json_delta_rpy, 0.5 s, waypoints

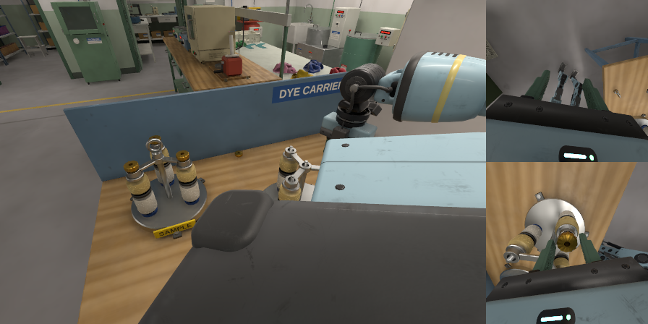R 83 -599 221, 0 0 -100, -92 38 0, 46. L 398 253 317, 0 1 -100, 31 -95 -1, 64. Base. Head -66 38. Camera 124 -79 576, 32 -72 -61, -91 -41 0

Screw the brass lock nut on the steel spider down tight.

{"right": {"position": {"x": 0.0, "y": -0.7, "z": 0.5}, "rotation": {"roll": 0.0, "pitch": 0.0, "yaw": 63.7}}, "left": {"position": {"x": 0.0, "y": 0.0, "z": -0.3}}, "base": {"forward": 0.4, "left": 1.1, "turn_left": 0.0}}
